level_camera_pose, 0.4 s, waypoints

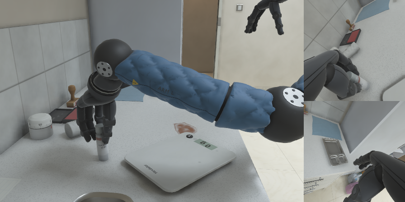R 391 77 974, 0 100 0, -62 0 78, 96, tips 17 -13 122, 29 106 124, 6 107 125, -18 107 121. L -118 280 571, 0 100 0, 61 0 -79, 15, tips 16 -32 123, 25 -63 124, 6 -63 124, -14 -58 121. Camera 345, 0 33 95, 100 1 0
R598519494500600500438500578096t500500500i500500500m500500500r500500500 L470570393500600500561500421015t500500500i500500500m500500500r500500500

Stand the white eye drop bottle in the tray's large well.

L471570392500600500561500421000t501495499i500505499m500502500
